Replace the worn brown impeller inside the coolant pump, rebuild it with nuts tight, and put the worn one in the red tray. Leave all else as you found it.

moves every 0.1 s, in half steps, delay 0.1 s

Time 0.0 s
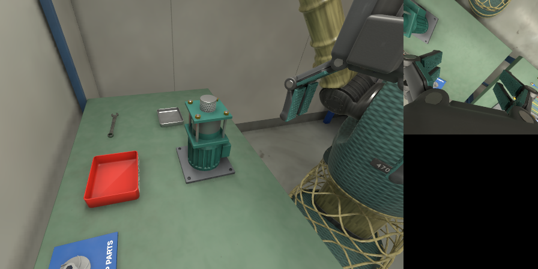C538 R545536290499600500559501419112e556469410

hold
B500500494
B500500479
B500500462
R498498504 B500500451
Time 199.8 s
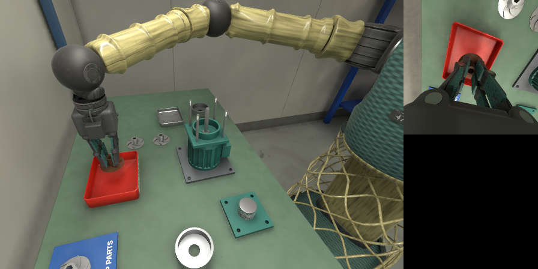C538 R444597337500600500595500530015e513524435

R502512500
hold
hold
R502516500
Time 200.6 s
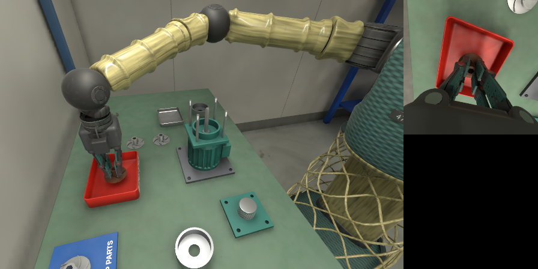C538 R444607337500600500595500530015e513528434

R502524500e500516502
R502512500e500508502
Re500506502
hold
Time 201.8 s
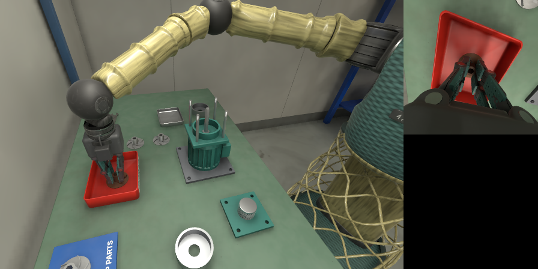C538 R445610337500600500595500530015e513518430

Re506448473
Re506452471
Re508452471
hold
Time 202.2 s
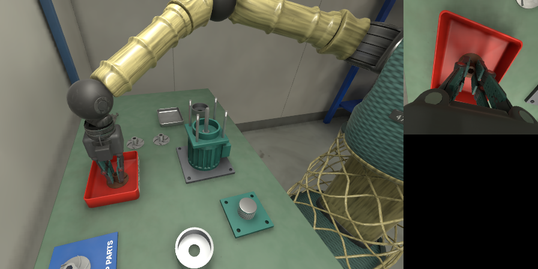C538 R445610337500600500595500530015e514507424

Re501488488
hold
hold
R500502500502500500517
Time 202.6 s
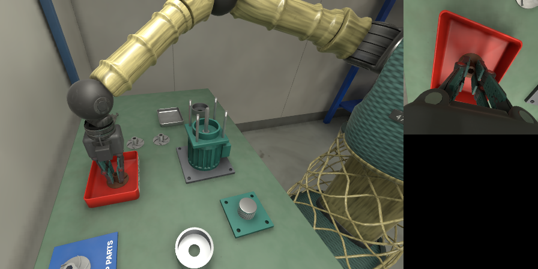C538 R445610337500600500595500530015e515505423

hold
hold
hold
R502494498
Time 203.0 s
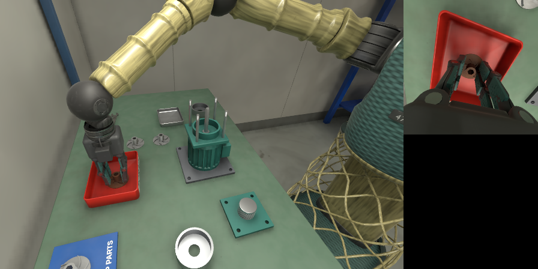C538 R445611337500600501595500530032e515506423

R500474498
R500452498
R502438496
R501436486
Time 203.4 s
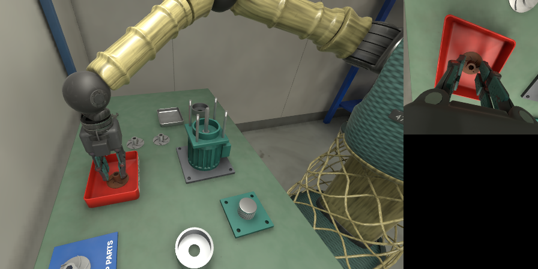C538 R445602337500600501595500530032e516501423

R500448458e501484468
R500460426e499496442
R500478400e499506416
R499486388e500514400
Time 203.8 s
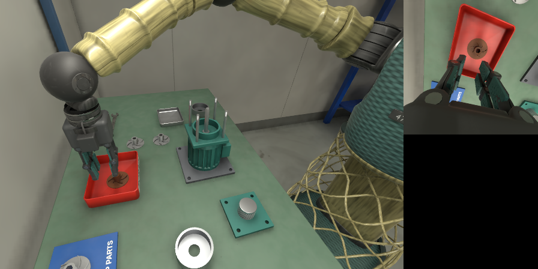C538 R444593322500600501595500530032e516499412

R500494384e501522390
R500500386e507526391
R500502386500498502500e511534391
R501504388e517538390
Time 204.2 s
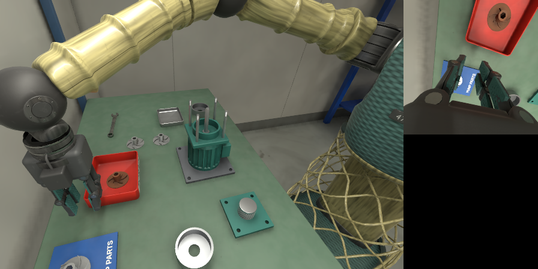C538 R444593298500600501595500531032e517505388

R500510400e517544398
R499516418
R499528446
R499532470
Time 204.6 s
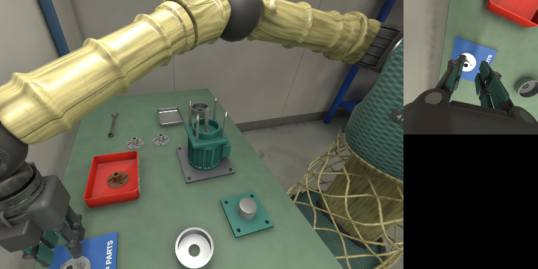C538 R444596280500600502595500531032e521515369

R499522488
hold
hold
hold
